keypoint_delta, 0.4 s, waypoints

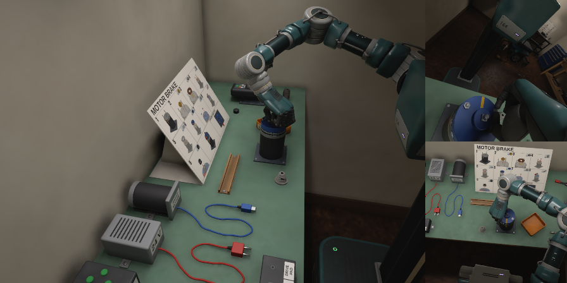R 193 540 801, 0 100 1, 84 0 -54, 0, tips 17 36 107, 19 56 108, 7 44 68, -10 41 61, -21 40 55. Base. Camera 682, -2 59 80, 100 4 0

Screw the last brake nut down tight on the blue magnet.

R500502499496499504505499498t500495501i500504500m500500500r500499501l501500501 B500500500
